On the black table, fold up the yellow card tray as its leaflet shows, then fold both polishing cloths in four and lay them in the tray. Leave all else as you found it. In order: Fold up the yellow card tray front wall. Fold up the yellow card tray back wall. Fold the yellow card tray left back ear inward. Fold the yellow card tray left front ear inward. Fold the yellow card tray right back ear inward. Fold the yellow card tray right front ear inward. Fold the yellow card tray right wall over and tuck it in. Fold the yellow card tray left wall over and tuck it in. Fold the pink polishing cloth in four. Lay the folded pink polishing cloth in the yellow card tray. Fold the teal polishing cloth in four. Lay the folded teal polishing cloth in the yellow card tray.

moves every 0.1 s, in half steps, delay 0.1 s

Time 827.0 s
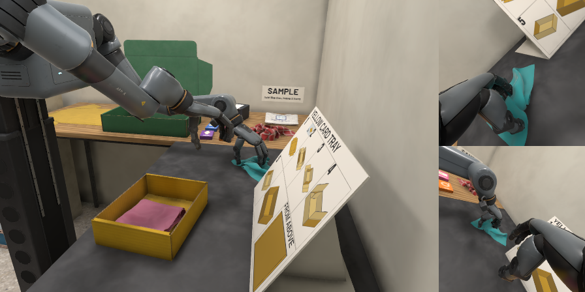C521 R494576450519598509588479544062t517508624i527586625m506586625r484587621e424495363 L527613491501600499408501539058t517490624i527416625m506416625r484416620e426569542

R461498468501488498500 L465498502e468514501
R461498468500486500500 L458500503e458518499
R463500469502486501500 L454500504e453518499
R463500467502488501500 L447502504502500501500e450518503
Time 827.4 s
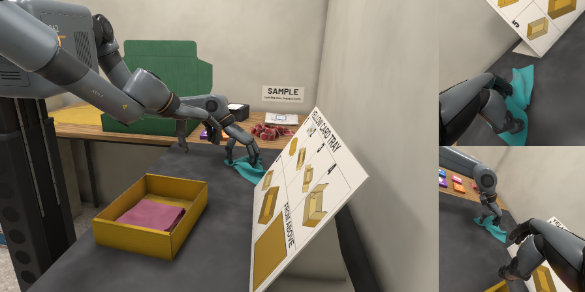C521 R486576443519597512583478552062t517508624i527586625m506586625r484587621e414494357 L518613491501600499408501539057t517490624i527416625m506416625r484416620e417572542

R461500466500488500500 L445500505e447516504
R460500466500486500500 L445500505e447514504
R461500466500486500500 L445500505e447512504
R463500469502488501500 L445502503e447510504
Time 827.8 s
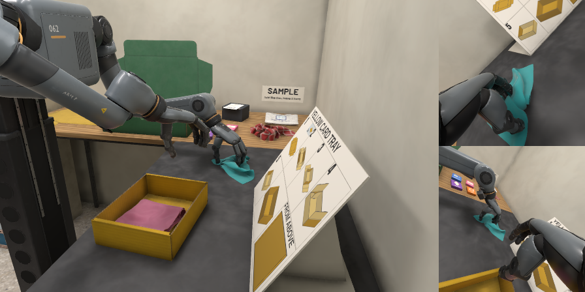C521 R477576436518597514577477559062t517508624i527586625m506586625r484587621e402493352 L506612492501600500408501539057t517490624i527416625m506416625r484416620e406576543

R464500470502488501500 L445502503
R465498468500488500500 L445500505
R464498470500488500500 L445500505
R464500470500488500500 L447502506
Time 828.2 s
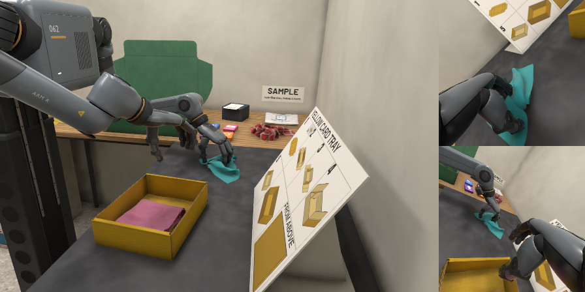C521 R470575429517597516571476566062t517508624i527586625m506586625r484587621e391491350 L495612493501600500408501538057t517490624i527416625m506416625r484416620e394577545

R468500471500488500500 L450502507
R469500474502488501500 L455502507499502502500
R471500474502490501500 L458500503
R471500474500492500500 L464500504
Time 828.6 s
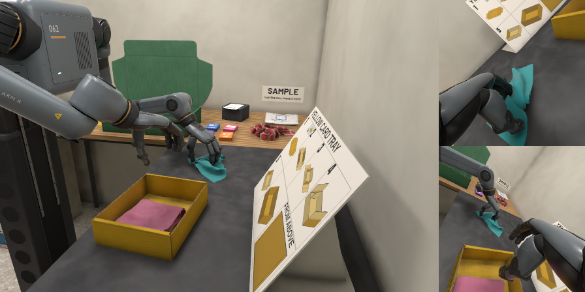C521 R463575424516597518565476572062t517508624i527586625m506586625r484587621e382490349 L485613495501600499408501539057t517490624i527416625m506416625r484416620e385576547

R472500477500492500500 L471500504
R475500480500492500500 L478500502498500499500
R481500482500492500500 L485502501
R489500489
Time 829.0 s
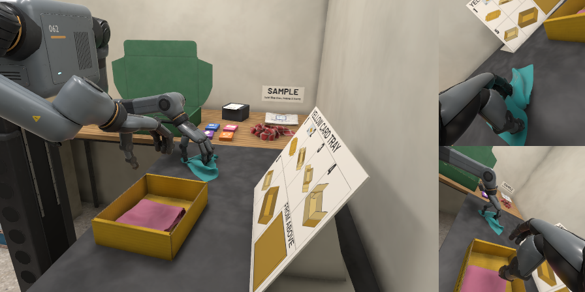C521 R458575419516597519561476576062t517508624i527586625m506586625r484587621e376488349 L480613495501600498408502539057t517490624i527416625m506416625r484416620e379575548

hold
L500500500
hold
hold
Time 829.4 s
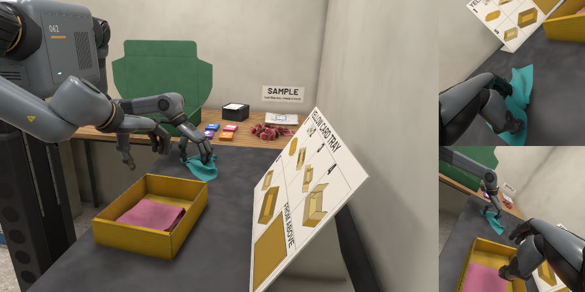C521 R457575419515597519560476576062t517508624i527586625m506586625r484587621e375488349 L479613495501600498408502539057t517490624i527416625m506416625r484416620e379575548

hold
L500474500502502501500t500495500i499505500m500506500r501506501
L501452498502504501500t500489500i499511500m500511500r501511501
L501450492502512501500t500499500i500501500m500501500r501506500
L502464488502520501500t500492499i500504499m500502499r500505500
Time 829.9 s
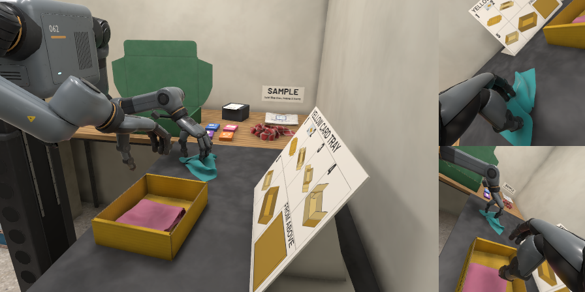C521 R457575419515597519561476576062t517508624i527586625m506586625r484587621e375488349 L479605494501600499410501543044t517484624i526423625m506424625r485424621e382575548

L508474486500526500500t500499500i500503500m500503500
R500500500 L510478480500528500500t500496500r500504500
L511482476500528500500t500497500i500504500m500504500
L512486474500528500500t500494499m500501499
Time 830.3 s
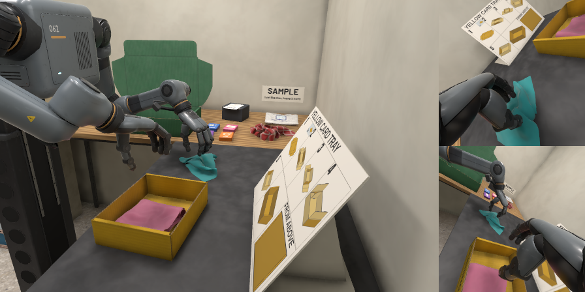C521 R457575419515597519561476576062t517508624i527586625m506586625r484587621e375488349 L481600490501600500420501560037t517480624i526426625m506427625r485428621e390575550

L512492474500530500500t500499500m500502500
L512494474500530500500t500497500i500502500
L511498476500528500500t500491499i500506499m500503500
L508500478500528500500t500498500i500501500m500501500
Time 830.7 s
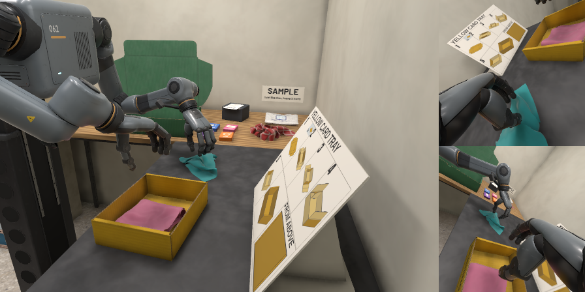C521 R457575419515597519561476576062t517508624i527586625m506586625r484587621e375488349 L484599485501600500435501576029t517475623i526430624m506429624r485428621e399575551

L509500476500528500500t500503500i500498500m500499500
L509500476500528500500i500497501m500499500
L509502476500528500500
L508504478499528502500
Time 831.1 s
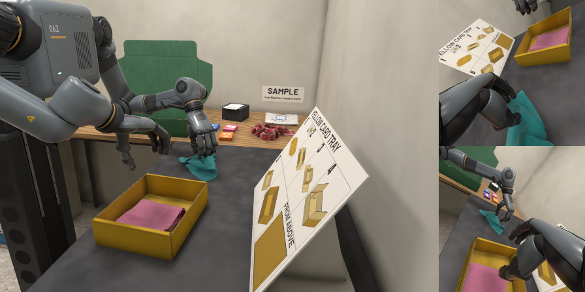C521 R457575419515597519561476576062t517508624i527586625m506586625r484587621e375488349 L485599480501600500453500588033t517478623i526429625m506428624r485428621e407574550

L508502478500528500500
L508502478500528500500
L508504478500526500500
L510504478500524500500
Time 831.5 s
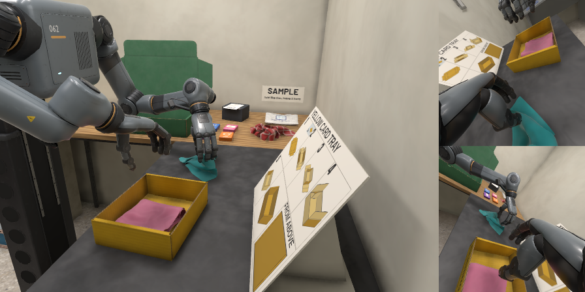C521 R457575419515597519561476576062t517508624i527586625m506586625r484587621e375488349 L487600475500600500472500596033t517478623i526429625m506428624r485428621e415572548

L510504478500524500500
L508504479500526500500
L507504481500524500500
L507504481500522500500
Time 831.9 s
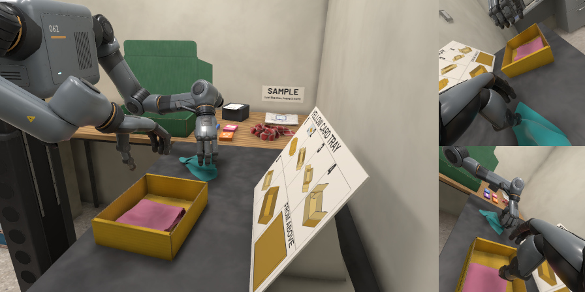C521 R457575419515597519561476576062t517508624i527586625m506586625r484587621e375488349 L489601470500600500490500599033t517478623i526429625m506428624r485428621e422570545

L506510483500522500500
L506516485500520500500
L506522485500520500500
L508528486500518500500
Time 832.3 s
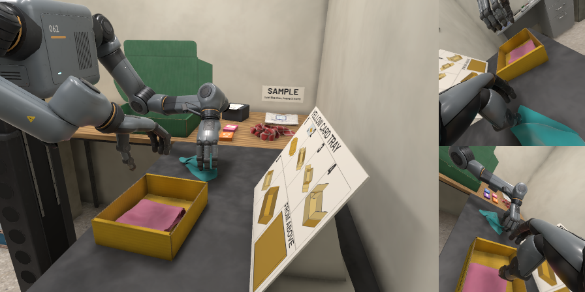C521 R457575419515597519561476576062t517508624i527586625m506586625r484587621e375488349 L491604467500600500506500600033t517478623i526429625m506428624r485428621e427568542

L507532488500516500500
L504528489501514498500
L502518494501510498500
hold
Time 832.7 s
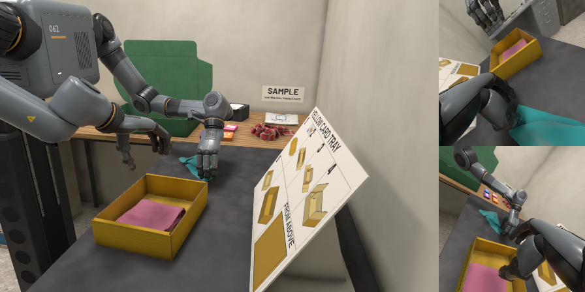C521 R457575419515597519561476576062t517508624i527586625m506586625r484587621e375488349 L492610465500600501516499599033t517478623i526429625m506428624r485428621e430567539

hold
hold
L494504504
L490510509497500501500
L493512508
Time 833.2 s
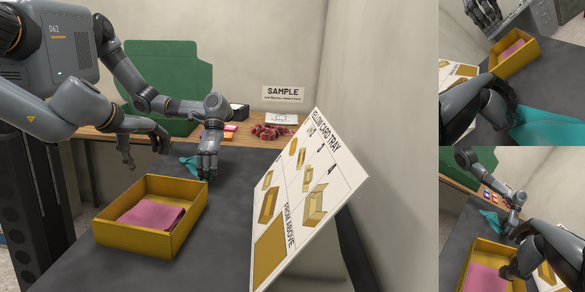C521 R457575419515597519561476576062t517508624i527586625m506586625r484587621e375488349 L491611465500600500516499599033t517478623i526429625m506428624r485428621e429568540

L497512503500500500500
L500510500e495504492
L501506498e495504492
Le499500497
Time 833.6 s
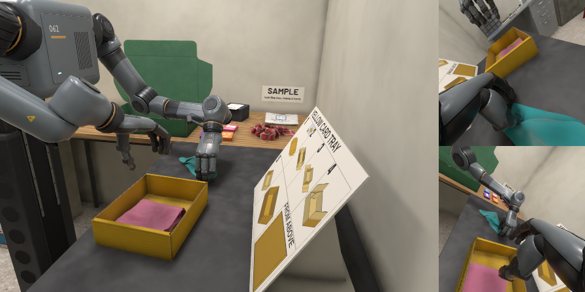C521 R457575419515597519561476576062t517508624i527586625m506586625r484587621e375488349 L490613466500600500517500599033t517478623i526429625m506428624r485428621e428568539

L500500500
hold
hold
hold
L500502500
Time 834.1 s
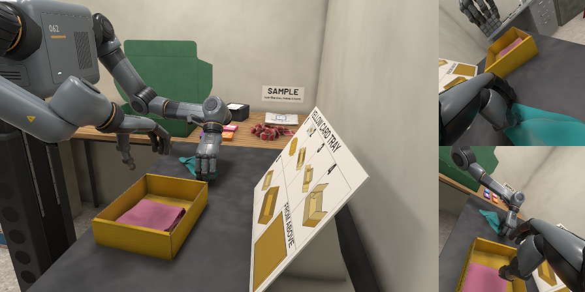C521 R457575419515597519561476576062t517508624i527586625m506586625r484587621e375488349 L490613466500600500517500599033t517478623i526429625m506428624r485428621e428568539

hold
L500502500
L500502500
hold
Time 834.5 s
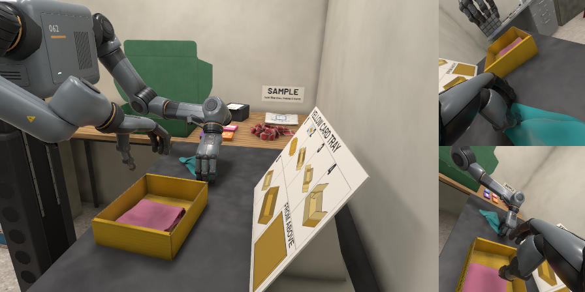C521 R457575419515597519561476576062t517508624i527586625m506586625r484587621e375488349 L490614466500600500516500599033t517478623i526429625m506428624r485428621e428568539

hold
Lt500500501
L499502502
hold
hold
L500504500t500501500
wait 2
L499504502t500497500i500504500m500502500r500503500
L500504504t500495500i499506500m500505500r500505500
L500504506t500495500i499506500r500505500
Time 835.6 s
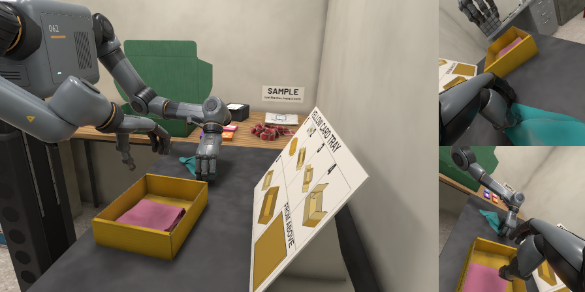C521 R457575419515597519561476576062t517508624i527586625m506586625r484587621e375488349 L490614466500600500517500599030t517477624i526431625m506430624r485430621e428568540

L500504506t500495500i499506500m500505500r500505500
L500504504t500495500i499506500m500505500r500505500
L502504505t500495500i499506500m500505500r500505500
L502504505t500494500i499507500m500505500r500505500
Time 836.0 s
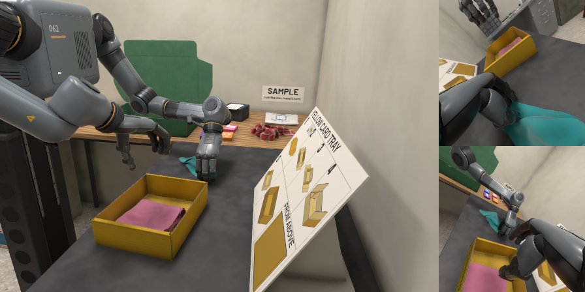C521 R457575419515597519561476576062t517508624i527586625m506586625r484587621e375488349 L490613467500600500517500599019t517472624i525439625m506436624r486437621e428568540

L500504504t500494499i499507499m500505500r500505500
L500504504t500494499i499507499m500505500r500505500
L500504504t500494500i499506500m500505500r500505500
L500504504i500505500m500505500r500506500
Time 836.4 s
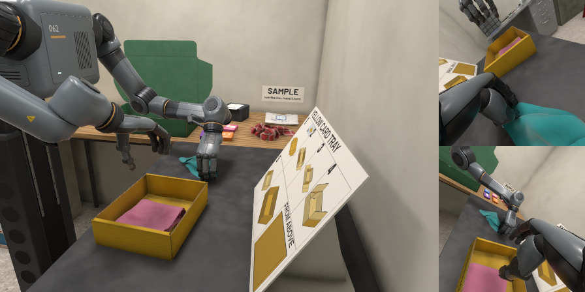C521 R457575419515597519561476576062t517508624i527586625m506586625r484587621e375488349 L491614468500600500516500599006t517467624i524447625m506442625r487443621e428568541

L500504504t500495500i500505499m500505500r501506500
Lt500493500m500505500r501506500
Lt500493499m500506499r500505500
Lt500492499m500506499
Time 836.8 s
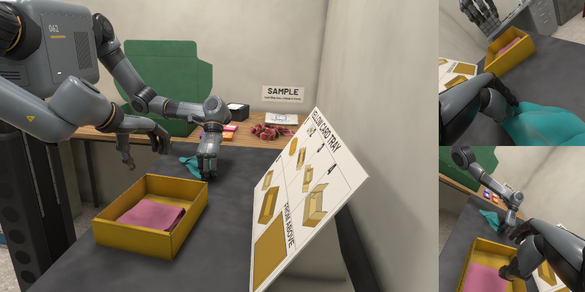C521 R457575419515597519561476576062t517508624i527586625m506586625r484587621e375488349 L491613469500600500517500599000t516463625i524451624m506448625r487450621e428568541

Lm500501500
Lt501489497i500506498m500501499
Lt502483494i499510496m500503498
L500504496t503480493i499511496m500504498
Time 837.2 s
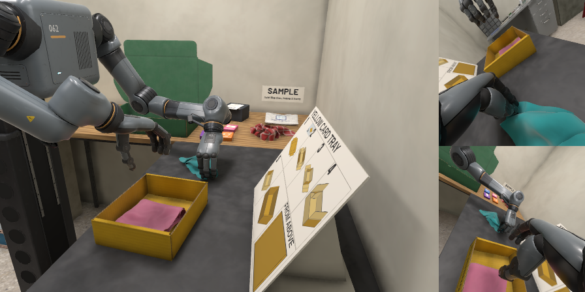C521 R457575419515597519561476576062t517508624i527586625m506586625r484587621e375488349 L491614469500600500517500599000t516459624i524450625m506451624r487452621e427568541

L498502493i499511495
L499502487
L498502482
L497502480m500504498
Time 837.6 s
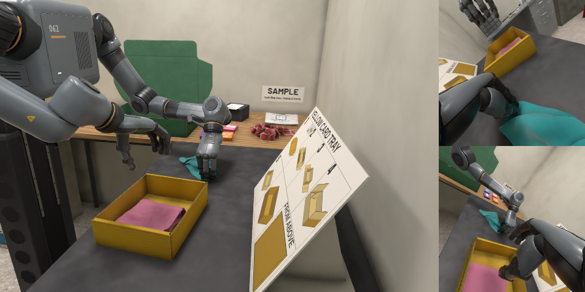C521 R457575419515597519561476576062t517508624i527586625m506586625r484587621e375488349 L490614467500600500516500599000t515458624i524451625m506451624r487452621e428568540

L497502480
L496502483
L496500488
L498496495
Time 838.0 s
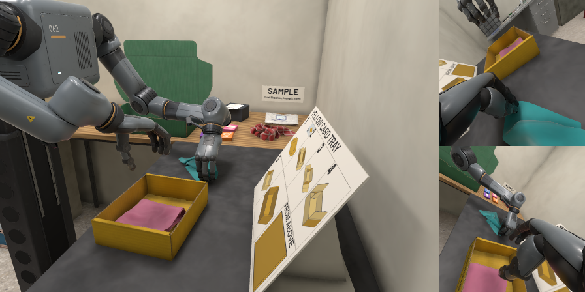C521 R457575419515597519561476576062t517508624i527586625m506586625r484587621e375488349 L490613463500600500517500599000t515458624i524450625m506452624r487452621e428568538

L501492498
L500492500t503483493
hold
Lm500504498
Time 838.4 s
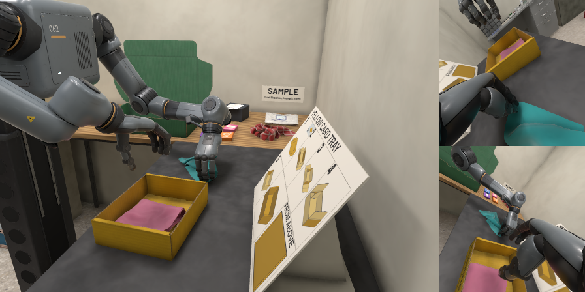C521 R457575419515597519561476576062t517508624i527586625m506586625r484587621e375488349 L489612463500600500517500599000t516458624i524450625m506451624r487452621e429568538

hold
Lt501500500i500501500m500498501r500496500
Li500498500m500497500
L501498503t501506500i501492501m500493500r499491500
L501496503497500501500t501514500i501485501m500483501r499485501
L501496503t501515500i502483500m500480501r499484500
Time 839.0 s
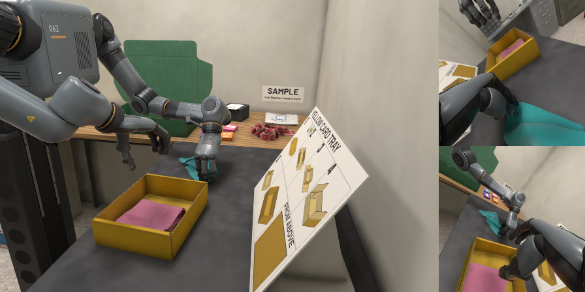C521 R457575419515597519561476576062t517508624i527586625m506586625r484587621e375488349 L490612463500600500517500599000t516462624i524447626m506446624r487445621e429568539

L499500502497500501500t500515499i502484499m500488499
L499502502498500499500i501488499m500492499r499492499
L499502502498500499500i501494500r499494500
L500502500t500502500i500498499
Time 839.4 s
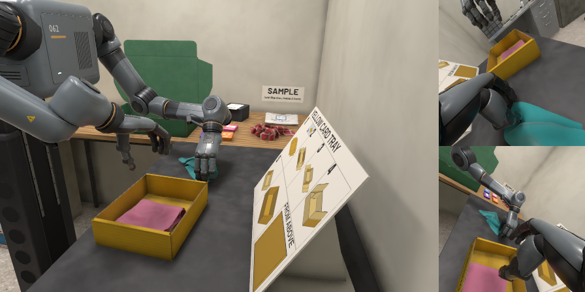C521 R457575419515597519561476576062t517508624i527586625m506586625r484587621e375488349 L490612463500600498517502599034t517478623i526428625m506429624r485430621e428568539

hold
hold
hold
L500502500
L500506500
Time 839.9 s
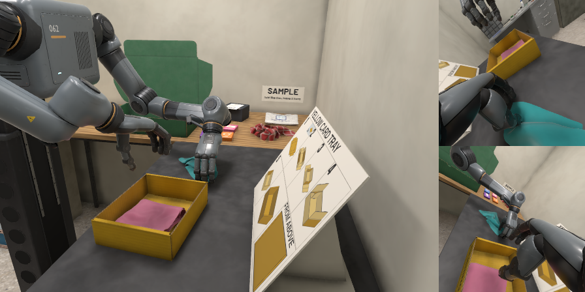C521 R457575419515597519561476576062t517508624i527586625m506586625r484587621e375488349 L490612463500600498517502599036t517480623i526427624m506427624r485427621e428568539

L500506500
L500506500
L500506500498500499500
hold
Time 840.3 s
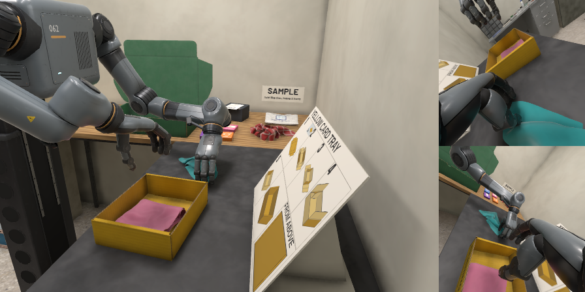C521 R457575419515597519561476576062t517508624i527586625m506586625r484587621e375488349 L490613463500600497517503599036t517480623i526427624m506427624r485427621e428568539

hold
hold
L499504502499500502500t501497500i500502500m500502500r500503500
L500504504t500495500i499507500m500508500r501506500
L500506506i499509500m500504500
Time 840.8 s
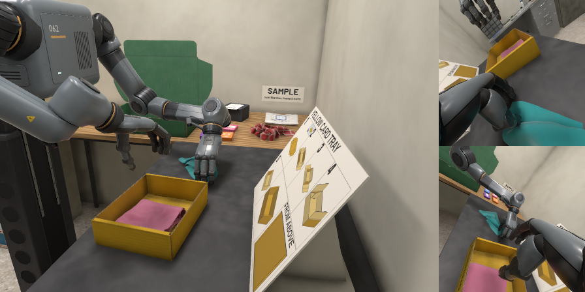C521 R457575419515597519561476576062t517508624i527586625m506586625r484587621e375488349 L490613463500600497516503599034t516479623i526428624m506428624r485429621e428568539

L500506506498500499500t501495500i500504500m500505500r501506500
L500506506t501496500i500504500m500504500
L500506504t501496500i500502500
L501506503t501496500
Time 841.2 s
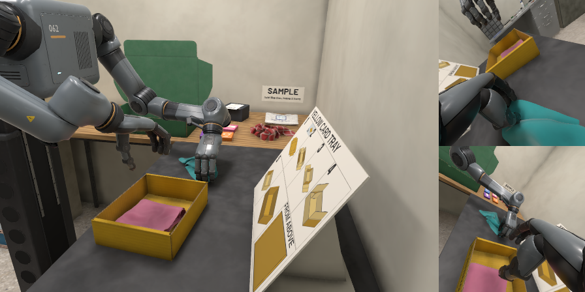C521 R457575419515597519561476576062t517508624i527586625m506586625r484587621e375488349 L490613465500600496517504599023t516475623i525436625m506435624r486436621e427568539

Lt501495500
Lt501496500i500502500m500501500r500505500
Lt500498500i500500501r500501500
Lt500496499i500501500r500503500
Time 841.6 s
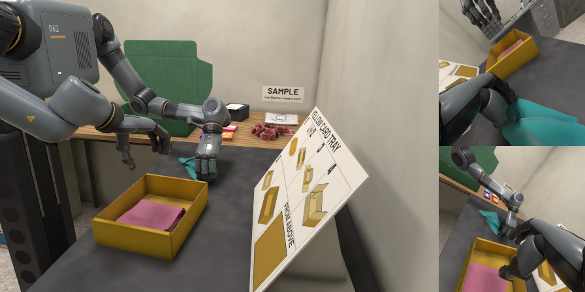C521 R457575419515597519560476576062t517508624i527586625m506586625r484587621e375488349 L490613465500600496517504599018t516472624i525437625m506437624r486438621e427568539

Lt500497499i500500499m500499500r500500499
L499504497t500501500i500496500m500496500r500496500
L500504496t500506500i501492500m500493500r499491500
L500504496t501507500i501492500m500493500r499491500
L500504496t501506500
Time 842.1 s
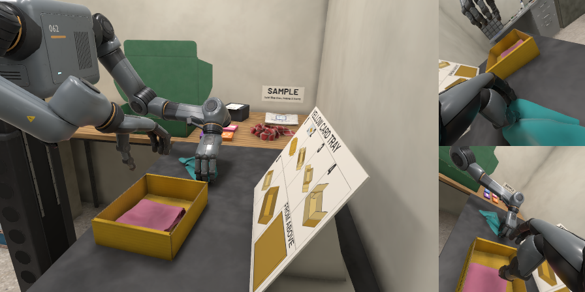C521 R457575419515597519561476576062t517508624i527586625m506586625r484587621e375488349 L490613464500600496517504599027t516474623i526431624m506431624r485431621e427568539

L500504496t501505501i500498500
Lt501505501
hold
L499504502
hold
L499504502
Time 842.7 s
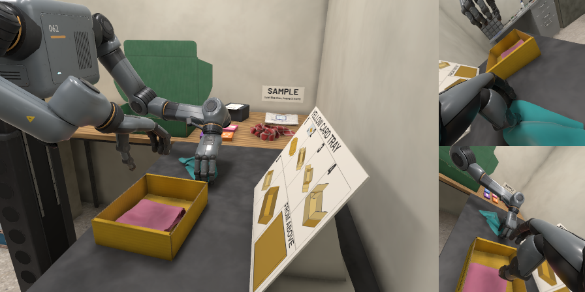C521 R457575419515597519561476576062t517508624i527586625m506586625r484587621e375488349 L490613463500600496517504599033t517478623i526429624m506429624r485429621e428568539

hold
L499506502502500501500
L499506502504500501500
hold
L499506502503500499500t500503501
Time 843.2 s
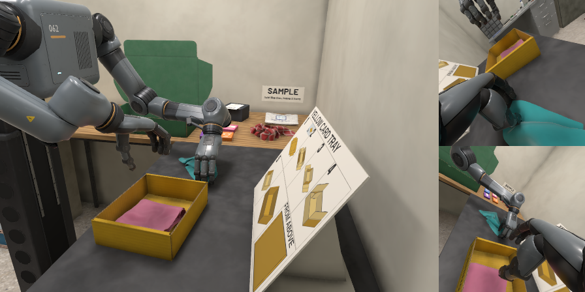C521 R457575419515597519561476576062t517508624i527586625m506586625r484587621e375488349 L490613463500600498517502599033t517478623i526429624m506429624r485429621e428568538

hold
hold
Lt500501500
L500506504499498502500t500495500i500504500m500505500r500505500
hold
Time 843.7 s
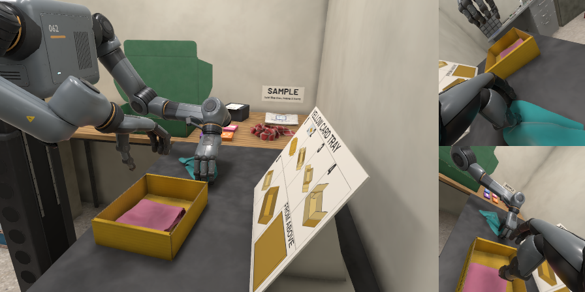C521 R457575419515597519561476576062t517508624i527586625m506586625r484587621e375488349 L490613463500600499517501599032t517478624i526429624m506429624r485429621e428568539

L500506504t500495500i500504500m500505500r500505500
L500506504t500498500m500501500r500503500
L500506504t501495499i500502500m500501500r500504500
L500506504t501498500m500502500r500501500
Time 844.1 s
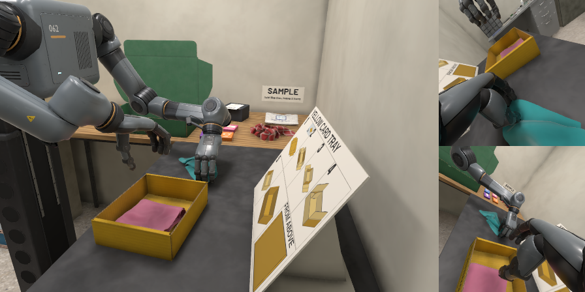C521 R457575419515597519560476576062t517508624i527586625m506586625r484587621e375488349 L490613464500600499516501599024t516474624i525433624m506434624r486435621e428568539

Lt501496499m500501500r500503500
Lt501490498i500504499m500502499r500503500
Lt502485496i499508498m500504499
Lt501487496
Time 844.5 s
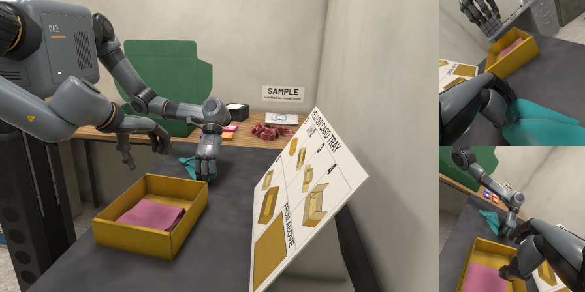C521 R457575419515597519560476576062t517508624i527586625m506586625r484587621e375488349 L490614464500600499516501599015t517468622i525437624m506436624r486439621e428568539

Lt501493498r500502500
Lt500500501i500501500
Lt499504502i500498501r500502500
Lt499504502r500502500
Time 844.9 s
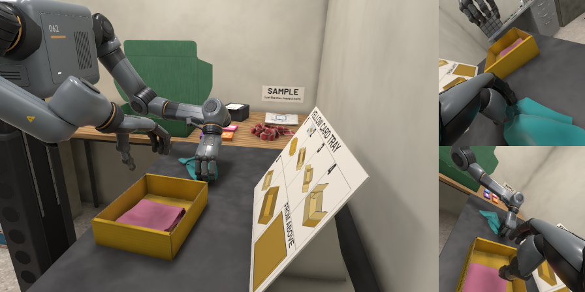C521 R457575419515597519561476576062t517508624i527586625m506586625r484587621e375488349 L490614464500600498516502599004t518461621i525441623m506439623r486441621e428568539

Lt499504501r500502500
Lt500504501m500500501
Lt500504501i500498501r500501500
Lt500504501
Li500498501
Lt500500501i500500501m500501500
Lt500494498i500503499m500502499
L501504503t501487496i499507498m500504499r500501500
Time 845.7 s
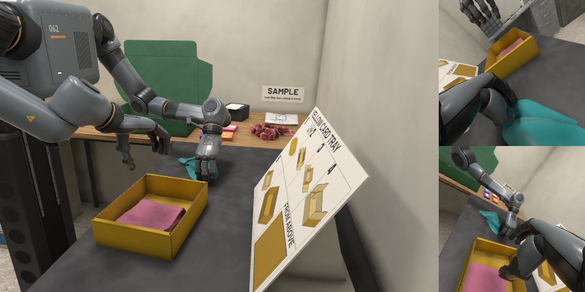C521 R457575419515597519561476576062t517508624i527586625m506586625r484587621e375488349 L490614464500600498516502599007t517463622i525440624m506440624r487443621e428568539

Lt501486495i499508497m500505498
Lm500504499r500501500
Li500504499r500501500
L501500503m500502500r500501500
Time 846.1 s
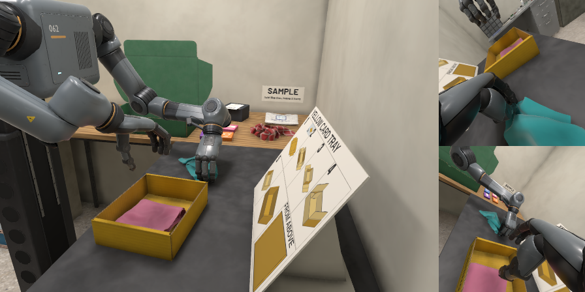C521 R457575419515597519561476576062t517508624i527586625m506586625r484587621e375488349 L490614464500600498516502599000t517454619i524445623m506444623r487444621e428568539

Li500505499r500502500
L499502502t502494499i500506498m500502500
L499502502
Lt502494498i499507498m500502500r500501500
Lt502493497m500503499r500502500
Li499508497
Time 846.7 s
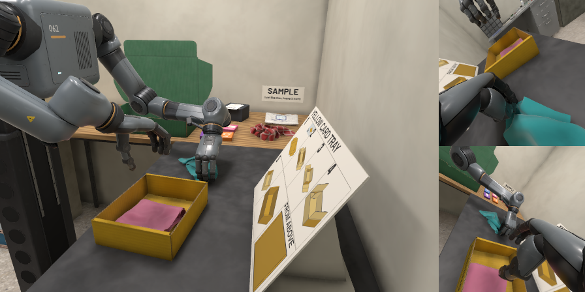C521 R457575419515597519561476576062t517508624i527586625m506586625r484587621e375488349 L490614465500600498516502599000t517453620i524445624m506446623r487447621e428568539

L500498500m500503499
L500490500t502492497r500501500
L500480500
L502474501
L505472498e507498494
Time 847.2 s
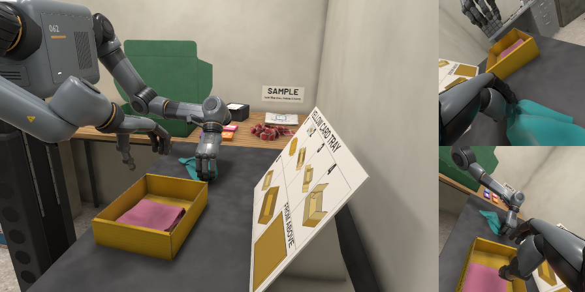C521 R457575419515597519561476576062t517508624i527586625m506586625r484587621e375488349 L490612465500600498516502599000t517453620i524445624m506447623r487449621e428568540

L510474495
L515478493503500499500t500509503i500498501m500499501r500501500
L519480494t500505503i500502501m500502501r500504500
L521482495t500504503m500503501
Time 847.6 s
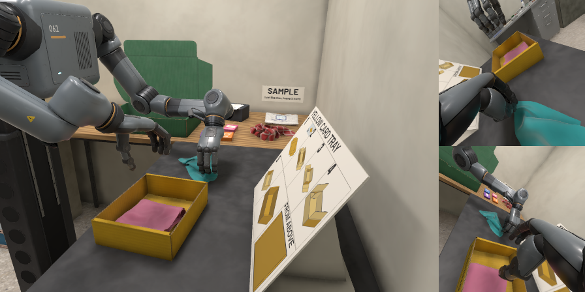C521 R457575419515597519561476576062t517508624i527586625m506586625r484587621e375488349 L493606464500600499516501599000t517456621i524444624m506447624r487449621e432566538

L520484497t500499501i500505500m500502500r500499500
L518486498t501495498i500504498m500502499
Lt501488495i499508497m500504498
Lt501493498i500505498m500502499
